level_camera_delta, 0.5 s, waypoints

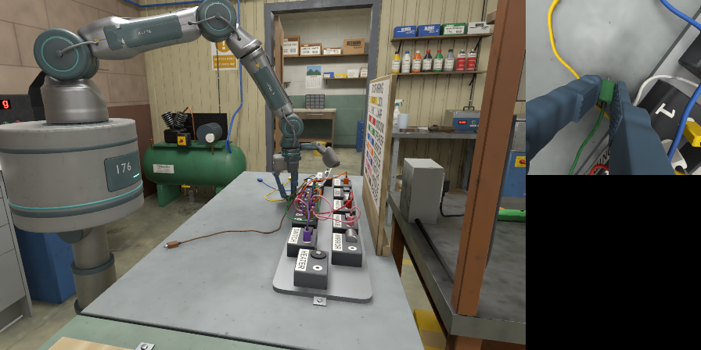R 94 351 1050, 2 100 9, 100 -3 6, 16. Base. Camera 1237, 0 25 97, 100 2 0

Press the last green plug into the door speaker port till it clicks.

R499487500500500500485 B500500500
